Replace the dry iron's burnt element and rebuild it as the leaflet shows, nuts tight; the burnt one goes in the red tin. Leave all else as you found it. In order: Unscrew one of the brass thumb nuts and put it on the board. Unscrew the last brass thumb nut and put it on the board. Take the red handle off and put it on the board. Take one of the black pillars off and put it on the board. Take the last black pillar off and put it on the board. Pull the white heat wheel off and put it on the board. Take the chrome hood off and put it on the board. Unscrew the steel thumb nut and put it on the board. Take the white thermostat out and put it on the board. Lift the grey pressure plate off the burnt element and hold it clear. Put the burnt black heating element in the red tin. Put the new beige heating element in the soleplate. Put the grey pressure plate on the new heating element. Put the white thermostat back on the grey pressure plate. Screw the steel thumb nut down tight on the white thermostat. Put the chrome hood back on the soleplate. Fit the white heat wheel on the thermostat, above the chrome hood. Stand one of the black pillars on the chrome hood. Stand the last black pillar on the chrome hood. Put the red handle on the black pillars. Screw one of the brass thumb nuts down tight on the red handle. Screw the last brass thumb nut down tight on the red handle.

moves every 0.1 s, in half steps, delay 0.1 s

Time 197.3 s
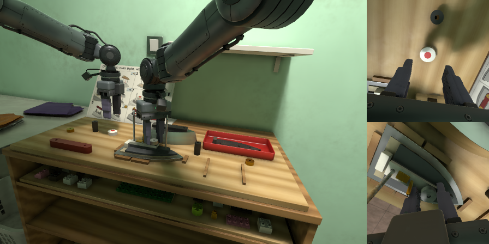C518 R483563391500600500584500554035e525474319 L438554427500600500524500597052e396473356

R498500500500414500500
R498498498500394500500
R500500496500386500500
R500500496500384500500
R500500498498384500500
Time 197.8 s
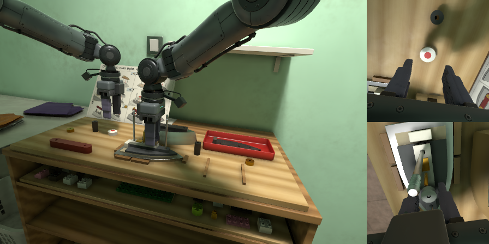C518 R483563390500600501508499600035e532472327 L438554427500600500524500597052e396473356

R500500498498392500465
R500500498498434500500
R500500498500486500500
R498500500500546502500
R498500504500594502500
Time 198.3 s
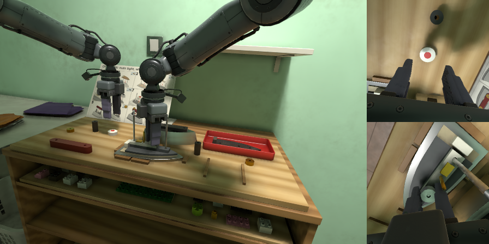C518 R483562390500600500453500588024e537469337 L438554427500600500524500597052e396473356

R498500504500614500500
R500500504500618500500
R500500504500620500500
R502500504500616500500
R502500502500596500500
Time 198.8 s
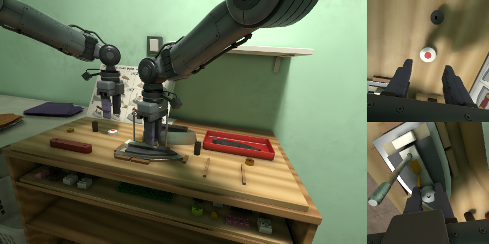C518 R483563391500600500555500584024e530473324 L438554427500600500524500597052e396473356

R502500502500574500511
R500500502500542500500
R500500500500510500500
R500500500500476500500
R498500500500444500500
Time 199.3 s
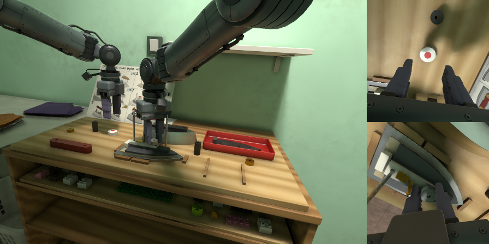C518 R483563391500600500584500554034e525474319 L438554427500600500524500597052e396473356

R498500500500414500500
R498500498500392500500
R500500496500384500500
R500500496500384502500
R500500496498384502500
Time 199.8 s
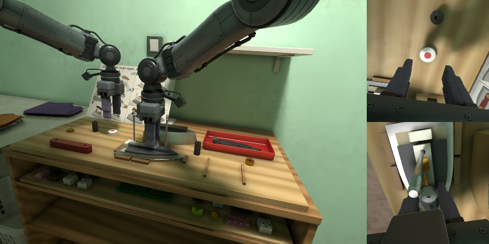C518 R482563390501600501507499600035e532472327 L438554427500600500524500597052e396473356

R500500496498392500465
R500500498500434500500
R500500500500486500500
R498500502500546500500
R498500504500596500500
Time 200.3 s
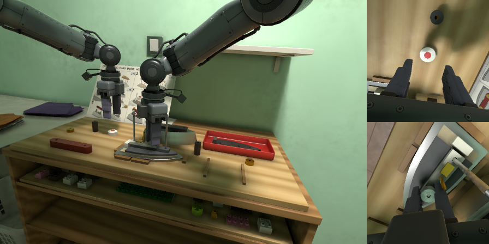C518 R483563390500600500452500588024e538469337 L438554427500600500524500597052e396473356

R498500504500616500500
R498500504500620500500
R500500504500620502500
R500500504500616502500
R502500504500600500500
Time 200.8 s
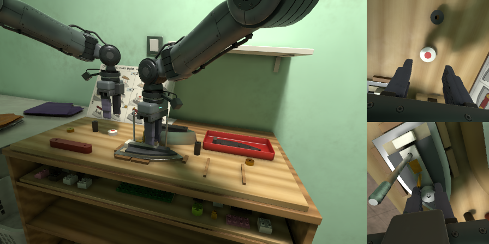C518 R483563391500600500554500584024e530473324 L438554427500600500524500597052e396473356

R502500502500576500511
R500500502500542500500
R500500502500512500500
R498500500500476500500
R498500500500444500500
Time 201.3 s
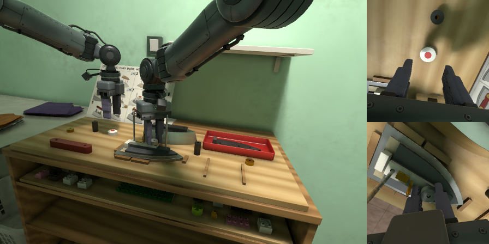C518 R483563391500600500581500558035e526474320 L438554427500600500524500597052e396473356

R500500498500414500500
R498500498500394502500
R498500498500386500500
R500500498500384500500
R500500496498384500500
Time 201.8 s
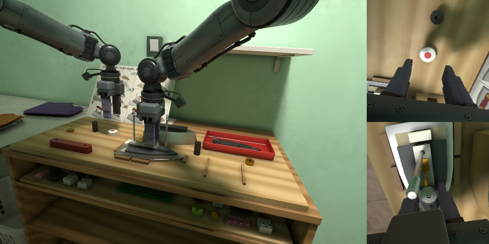C518 R482563390500600501496499600035e534471330 L438554427500600500524500597052e396473356

R502500496498392500465
R500500498500432502500
R500500498500478500500
hold
R498500500500500500500
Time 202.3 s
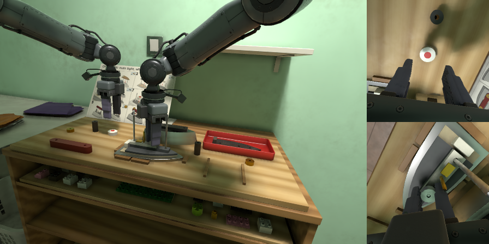C518 R483563390501600501446500584025e538468338 L438555427500600500524500597052e396473356

hold
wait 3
R498500502500550502500
R498500504500600502500
R498500504500616500500
R498500504500618500500
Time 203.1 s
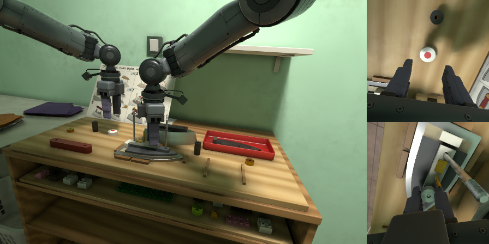C518 R483563390500600500480500598024e536470333 L438554427500600500524500597052e396473356

R500500504500620502500
R500500504500616502500
R502500504500596500500
R502500502500572500511
R500500502500542500500
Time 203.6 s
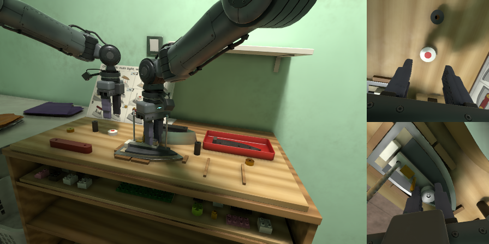C518 R483563391501600500575500566024e527474321 L438555427500600500524500597052e396473356

R500500502500512500500
R498500500500476500500
R498500500500442500500
R500500500500414500500
R498500498500392502500
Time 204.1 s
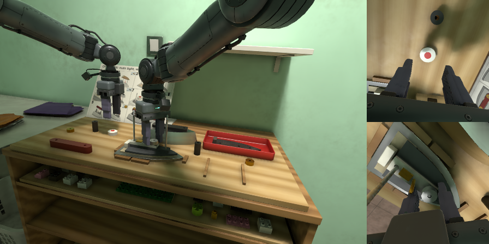C518 R483563391501600500573500568035e527474321 L438554427500600500524500597052e396473356

R498500496500384502500
R500500496500384500500
R500500496500384500500
R500500496498392500465e521482546
R502500498498434500500
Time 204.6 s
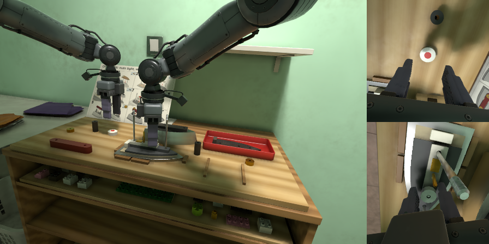C518 R482563390500600501474499596035e536470334 L438554427500600500524500597052e396473356

R500500500500486500500
R500500502500546500500
R498500504500594500500
R498500504500616500500
R500500504500620500500
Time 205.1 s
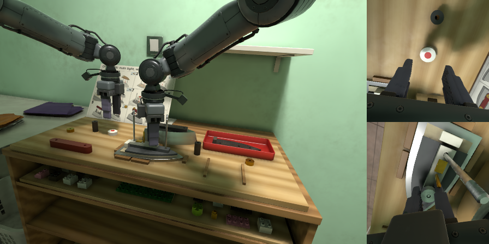C518 R483563390501600500480500598024e535471332 L438555427500600500524500597052e396473356

R500500504500618500500
R502500504500614500500
R502500502500598500500
R502500502500574500511
R500500502500542500500
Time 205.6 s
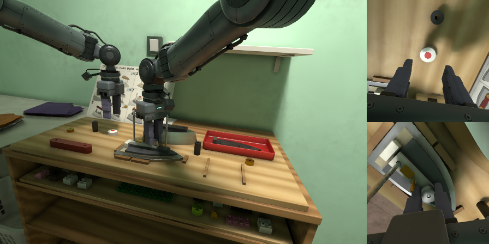C518 R483563391501600500575500566024e527474321 L438554427500600500524500597052e396473356

R500500500502510500500
R500500500502474500500
R498500498500444500500
R498500500500414500500
R496498500500392500500
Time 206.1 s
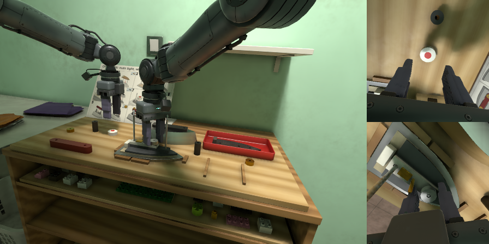C518 R483563391501600500573499568035e527474321 L438555427500600500524500597052e396473356

R500500496498384500500
R500500496498384500500
R500500496500384500500
R500500496500392500465
R502500498498434500500
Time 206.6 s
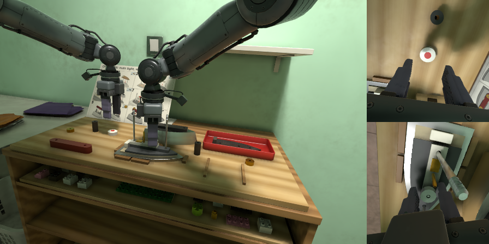C518 R482563390501600501474499596035e536470333 L438554427500600500524500597052e396473356

R500500500498486502500
R496500500500546502500
R498500502500594500500
R500500504500614500500
R500500504500618500500
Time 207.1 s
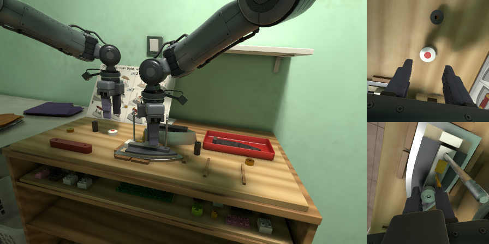C518 R482563390500600500480500598025e535471333 L438555427500600500524500597052e396473356

R502500504500620500500
R502500504500616500500
R502500502500598500500
R502500502500574500511
R502500500500542500500
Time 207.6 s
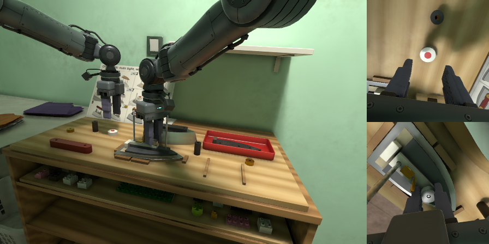C518 R483563391500600500575500566024e527474321 L438554427500600500524500597052e396473356

R500500500500510500500
R500500500500476500500
R498500498500444500500
R498500498500414500500
R498500500500394500500
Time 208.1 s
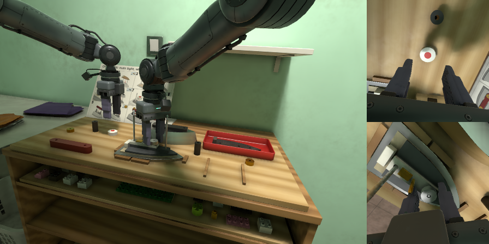C518 R483563391500600500573500568035e527474321 L438554427500600500524500597052e396473356

R500500498500384500500
R500500496500384500500
R500500496498384500500
R500500496498392500465
R500498498500434502500
